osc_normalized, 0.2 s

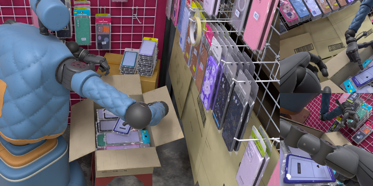R 418 -336 602, 4 28 -96, 10 95 28, 44, tips 125 10 37, 29 101 125, 6 41 65, -13 37 59. L 450 -84 714, 12 -52 -85, -44 74 -51, 11, tips 18 -27 108, 26 -65 109, 6 -44 75, -13 -40 66. Camera -500 -1155 1684, 61 52 -60, 68 -73 6

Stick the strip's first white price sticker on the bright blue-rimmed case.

[0.000, 0.000, 0.000, 0.000, 0.000, 0.000, 0.08, 0.000, 0.000, 0.000, 0.000, 0.000, 0.000, 0.000, 0.000, 0.000, 0.000, 0.000, 0.000, -0.085, -0.146, -0.053, 0.194, 0.025, -0.047, 0.77, 0.000, 0.000, 0.000, 0.000, 0.000, 0.000, 0.000, 0.000, 0.000, 0.000, 0.000, 0.000]
